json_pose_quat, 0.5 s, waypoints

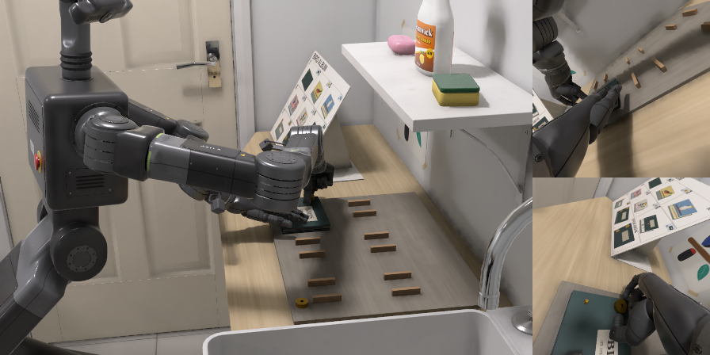R 545 -100 805, 0 -1 -100, 65 76 -1, 18, tips 17 24 106, 17 70 107, 7 43 70, -10 40 61, -21 39 55. L 383 -178 769, 22 -5 -98, -95 20 -22, 30, tips 56 -104 74, 26 -144 97, 4 -153 102, -18 -145 97, -40 -123 85. Base. Camera -217 -1505 1560, 38 83 -40, 90 -43 -3
{"right": {"position": [0.545, -0.100, 0.805], "rotation": [0.000, -0.349, -0.937, 0.004], "gripper": 0.018, "thumb": [0.017, 0.024, 0.106], "index": [0.017, 0.070, 0.107], "middle": [0.007, 0.043, 0.070], "ring": [-0.010, 0.040, 0.061], "little": [-0.021, 0.039, 0.055]}, "left": {"position": [0.383, -0.178, 0.769], "rotation": [0.069, -0.626, 0.772, -0.086], "gripper": 0.030, "thumb": [0.056, -0.104, 0.074], "index": [0.026, -0.144, 0.097], "middle": [0.004, -0.153, 0.102], "ring": [-0.018, -0.145, 0.097], "little": [-0.040, -0.123, 0.085]}, "base": [0.000, 0.000, 0.000]}

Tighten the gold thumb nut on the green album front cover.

{"right": {"position": [0.546, -0.099, 0.805], "rotation": [-0.001, 0.067, -0.998, 0.002], "middle": [0.007, 0.044, 0.074], "ring": [-0.010, 0.040, 0.065], "little": [-0.021, 0.039, 0.058]}, "left": {"position": [0.381, -0.177, 0.758], "rotation": [0.048, -0.627, 0.775, -0.060], "gripper": 0.015, "thumb": [0.056, -0.103, 0.074], "middle": [0.005, -0.129, 0.122], "little": [-0.040, -0.122, 0.086]}}
